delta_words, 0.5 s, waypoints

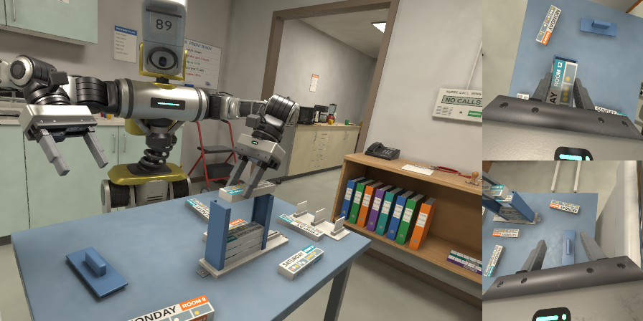R -279 164 487, 62 72 -31, -45 0 -89, 66. L 20 205 565, -36 87 -35, -70 0 72, 41. Base. Camera 1232, 3 24 97, 99 -13 0

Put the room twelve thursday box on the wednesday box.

R right 1 away 1 L left 8 down 4 near 8 cw 1 close 7 B500500500
